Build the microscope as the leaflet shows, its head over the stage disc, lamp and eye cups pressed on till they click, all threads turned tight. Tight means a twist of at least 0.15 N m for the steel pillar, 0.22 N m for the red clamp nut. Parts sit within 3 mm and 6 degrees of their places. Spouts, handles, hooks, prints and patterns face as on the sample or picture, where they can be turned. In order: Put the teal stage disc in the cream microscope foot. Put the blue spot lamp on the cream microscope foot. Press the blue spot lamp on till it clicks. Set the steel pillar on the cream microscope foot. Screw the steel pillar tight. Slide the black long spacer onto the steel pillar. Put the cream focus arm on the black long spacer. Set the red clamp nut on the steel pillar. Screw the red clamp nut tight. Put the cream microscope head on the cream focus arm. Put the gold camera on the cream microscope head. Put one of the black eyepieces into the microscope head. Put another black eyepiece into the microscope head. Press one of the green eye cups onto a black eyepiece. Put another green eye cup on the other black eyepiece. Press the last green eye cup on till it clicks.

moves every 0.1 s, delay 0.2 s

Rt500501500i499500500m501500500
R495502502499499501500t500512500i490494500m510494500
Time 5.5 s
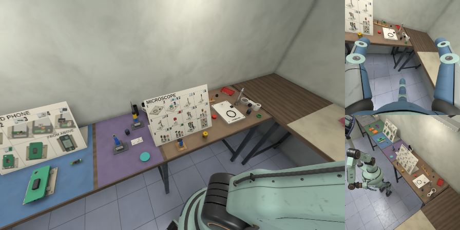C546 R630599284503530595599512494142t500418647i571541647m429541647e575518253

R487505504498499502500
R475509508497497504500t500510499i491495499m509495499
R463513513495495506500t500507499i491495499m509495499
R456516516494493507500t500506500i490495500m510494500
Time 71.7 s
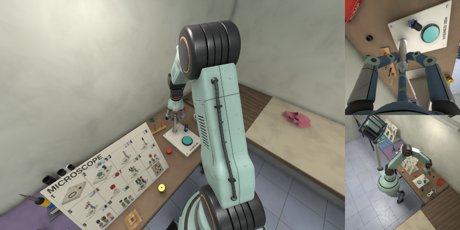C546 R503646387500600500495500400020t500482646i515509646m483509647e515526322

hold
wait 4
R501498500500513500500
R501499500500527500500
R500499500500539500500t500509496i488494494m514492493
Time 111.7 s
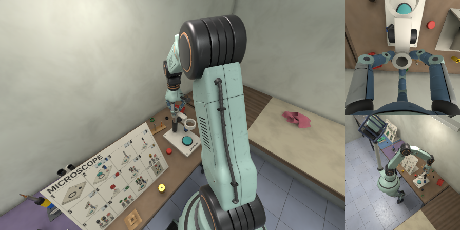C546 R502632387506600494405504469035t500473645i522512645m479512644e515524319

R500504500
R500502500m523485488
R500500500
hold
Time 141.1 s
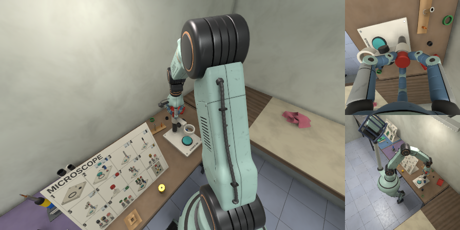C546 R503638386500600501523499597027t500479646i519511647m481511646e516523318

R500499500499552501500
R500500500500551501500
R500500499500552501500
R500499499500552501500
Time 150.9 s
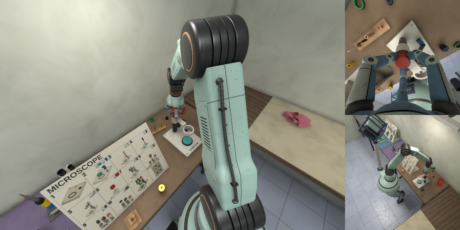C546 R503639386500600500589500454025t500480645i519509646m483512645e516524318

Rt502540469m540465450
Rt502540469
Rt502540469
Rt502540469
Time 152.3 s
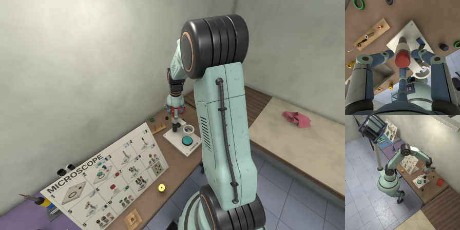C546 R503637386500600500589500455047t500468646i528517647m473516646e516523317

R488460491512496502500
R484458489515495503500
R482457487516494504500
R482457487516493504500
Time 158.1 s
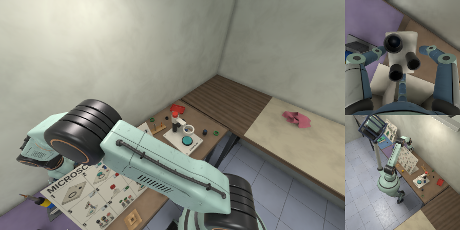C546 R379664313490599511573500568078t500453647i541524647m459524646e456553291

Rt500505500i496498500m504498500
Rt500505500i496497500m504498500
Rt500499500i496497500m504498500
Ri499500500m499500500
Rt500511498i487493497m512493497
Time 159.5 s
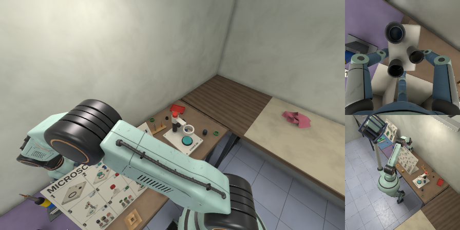C546 R379664313490599510573500568053t500462646i530523646m475514644e456553291

R505465502500496500500
R512453505500494499500i475470484m518492493
R520449508500491498500
R525450511499488498500t500527491i475470484m516493494
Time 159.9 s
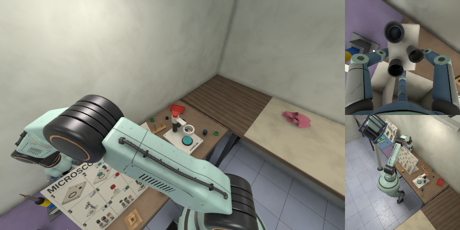C546 R381654314491599510570500571053t500461646i531522646m476514644e461545291

R527451512499487497500
R528452512499487497500m514492494
R528451512499486497500
R528451511499486498500i474470483m512493495
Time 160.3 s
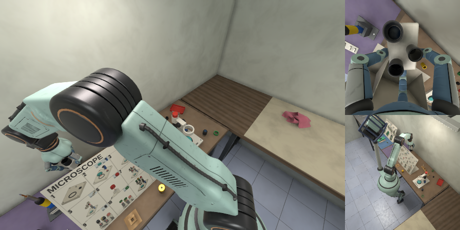C546 R393630319493600507555498584053t500461646i533520646m478514644e473532292

R528451512499487498500
R527452512499487498500m511494495
R527452512498488498500
R528452512498488498500m510494496
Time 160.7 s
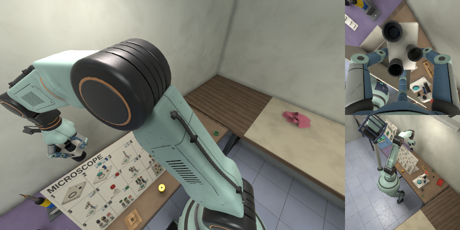C546 R404612323495600504539498592054t500460646i533520646m478514644e486523291

R531453513498488499500
R533455514498489499500t501528490i474470483m509495497
R535457515498489499500
R537460516497488500500t501528490i474469483m508495497
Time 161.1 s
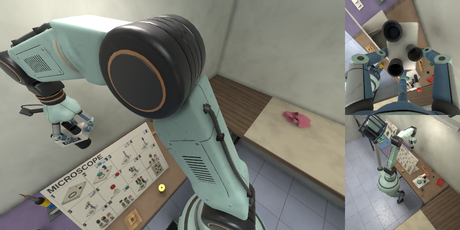C546 R416593328496600500522501597054t500460646i533520646m478514644e497517290

R541465517497488500500
R545470519497489500500t501528490m507495498
R547477520497490500500
R549483521498490501500
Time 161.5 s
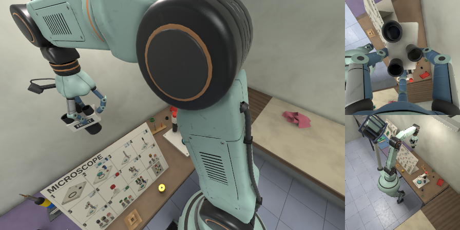C546 R435576335497600495503506600054t500460646i533520646m478514644e508513288

R551491521498491501500t501528490m506495498
R553497522498493501500
R552503522498495502500
R551509522498495502500
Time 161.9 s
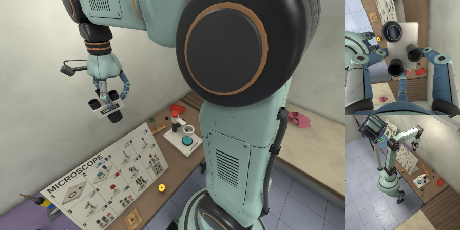C546 R457572344495599490490509599054t500460646i533520646m477514645e517510285

R550514521498496502500
R549518521499497502500t501528490i474470483m505496498
R547523520499498502500
R547526519499499502500
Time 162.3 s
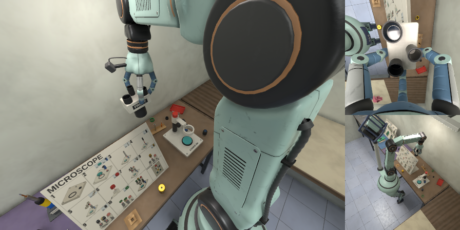C546 R478577352492599487484511598054t500461646i533520646m477514645e522509283

R545529518500499502500
R543532518500499503500
R541534517500499503500
R540535516501498502500
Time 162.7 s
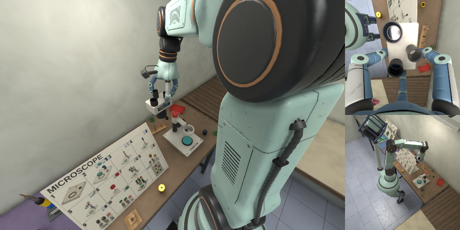C546 R495588359488598487481511598054t500461646i533520646m477514645e523509286

R540535516501497502500
R539536516501497503500
R538535515501497503500
R536534514502497502500
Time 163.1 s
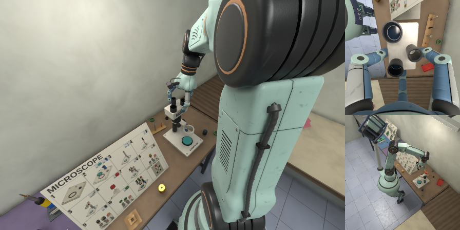C546 R512604366484598487478509597054t500460646i533520646m477514645e525511295

R527532510501497502500
R517529506501498501500
R508523503
R502515501
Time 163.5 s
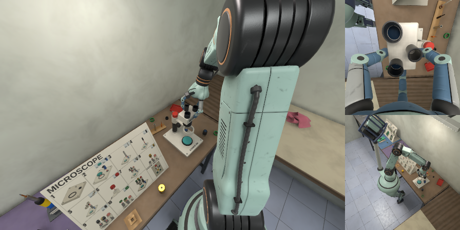C546 R525619370480597488473507596054t500460646i533520646m477514645e528515305

R500507500
hold
hold
Rt501528490m504495498
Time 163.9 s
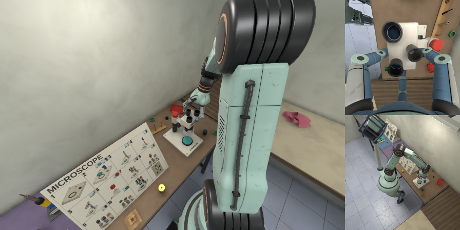C546 R526625371481597488473506596054t500460646i533520646m477514645e528516307

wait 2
R500500500499501500500
R500502500499502500500
R499503500499503499500
R499503500498503499500
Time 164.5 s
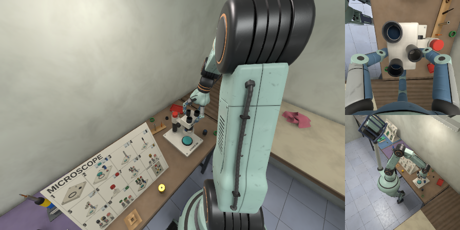C546 R526625371481597488474507596054t500460646i533520646m477514645e528516307

R500503500499503499500
R501503500
R500503499
R500503500499500501500
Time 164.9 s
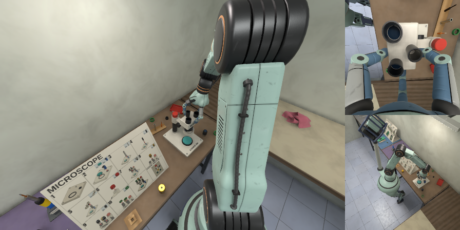C546 R526627371482598488478508597054t500460646i533520646m477514645e528516308

R500503500
R500503500
R500503500
hold
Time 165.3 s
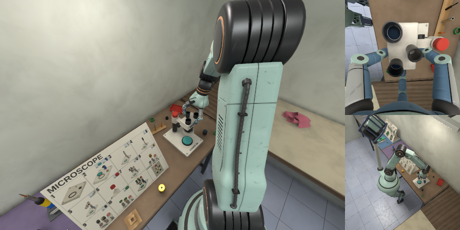C546 R526629371482597487478509597054t500460646i533520646m477514645e528517310

hold
hold
R500506500
R500514500
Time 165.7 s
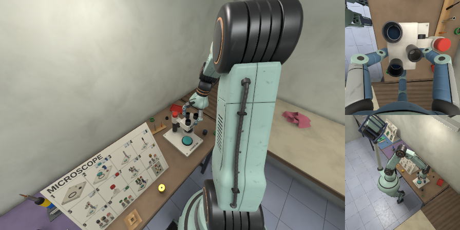C546 R526630371482597487478509597054t500460646i533520646m477514645e528517310

R500518500
R501518500
R500515499
R500510499
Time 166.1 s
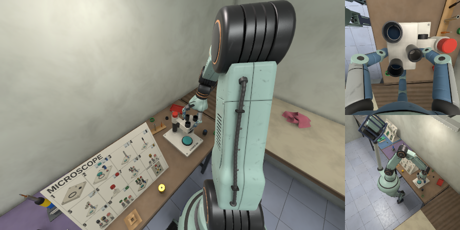C546 R526638371482597487478509597054t500460646i533520646m477514645e528519314

R501504501500499500500
R501500502t501528490m503496499
hold
hold
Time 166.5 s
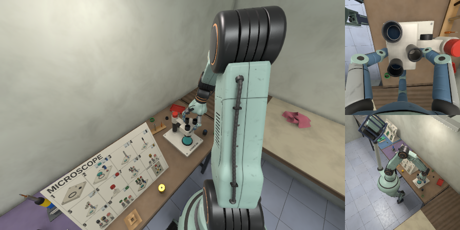C546 R526640371482598487477509597054t500460646i533520646m477514645e528521316

R501500501500499500500
R501500502500498500500
hold
hold
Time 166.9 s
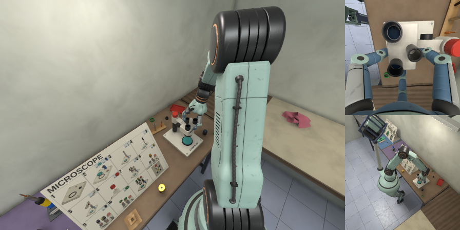C546 R526640372482598487476508597054t500460646i533520646m476514645e529521317

hold
R500499500
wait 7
R500501500t501520494i480478490m503498500
R500501501500501500500t500506499i494493499m501499500
R500501501500500500500t500499500i501501500m499501500
Rt500497500i503502500m497502500
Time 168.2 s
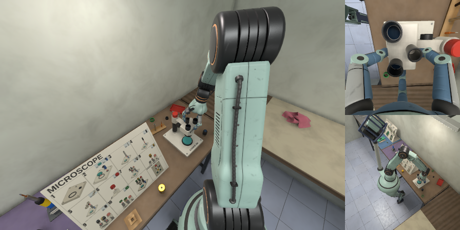C546 R526640372482598487476508597055t500459646i533520646m476514645e528521317

Rt500496500i504502500m494504500
R500499500t500489500i511505500m483510501
R500491500t500488500i508504500m484509501
R500481499t500507500i494496500m501499501
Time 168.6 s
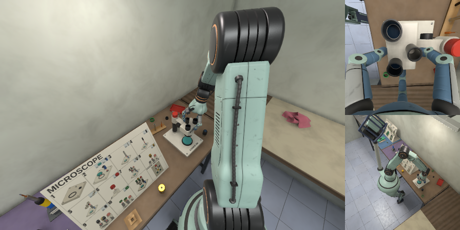C546 R526641372482598487475508597069t500453646i539523646m469518646e528521317

R497468496500499500500m504498500
R493461492500497499500t500512500i490494500m509495500
R486464486502492497500t500507500i496497500m504498500
R480475480504487495500t500505500i496497500m503498500
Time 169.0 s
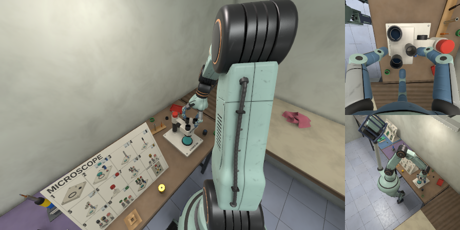C546 R525628370483598487474508596063t500459647i534520646m467519646e527516308

R475484475505484494500t500505500i497498500
R474490473504483494500t500504499i495497499m505497499
R475496473504483495500t500512497i485491495m516491495
R476501475505483496500t500505499i493496499m506496499
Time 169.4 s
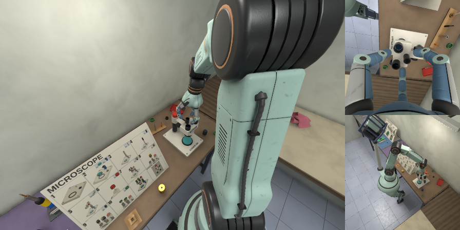C546 R516620360494599491453505588052t500465646i530517646m471517646e524511293

R476506475505482496500t500498501i503502501m495503501
R477509476504483497500i508505503
R480511479503485498500
R484511482503487498500
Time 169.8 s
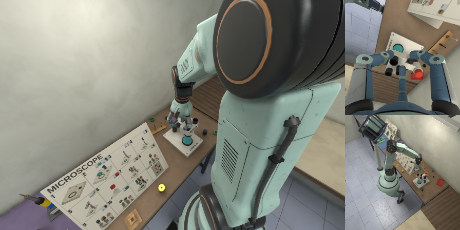C546 R506622350502600498432503574046t500468646i527515646m473515646e523509283

R488508487502490499500
R493505492501494500500
R497502497
R499501499500499500500
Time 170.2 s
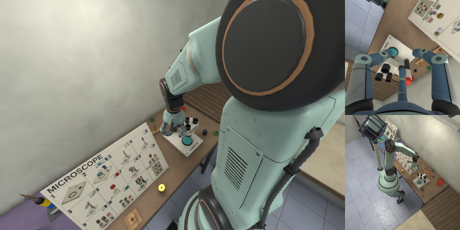C546 R501626344504600502422502563051t500466646i529517647m470517646e523509281

hold
R500500500
B499500500
B490502500
B475505501
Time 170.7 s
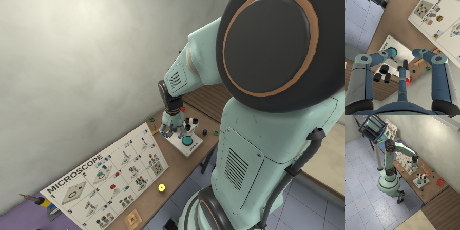C546 R500626344504600502421502562051t500466646i529517647m470517646e523509281

B462508501
B456509501
B460508501
B473505500
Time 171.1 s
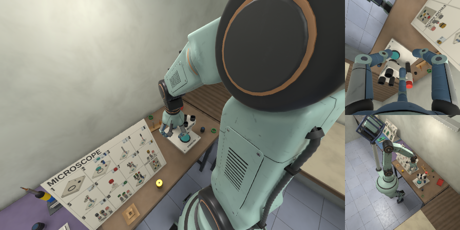C546 R500626344504600502422502562051t500466646i529517647m470517646e523509281

hold
hold
hold
hold
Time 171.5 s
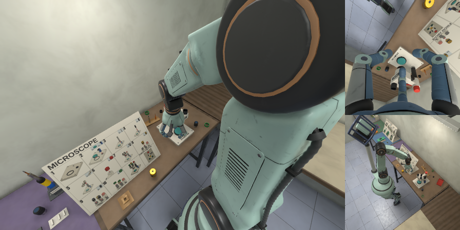C546 R500626344504600502422502562051t500466646i529517647m470517646e523509282

hold
hold
hold
R495505496500498500500
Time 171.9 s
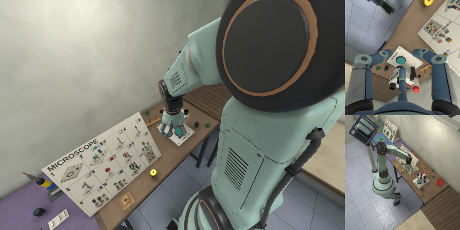C546 R500626344504600502422502562051t500466646i529517647m470517646e523509281

R491511490500496501500
R485518483500493501500
R478524477500489501500
R474528473500487502500
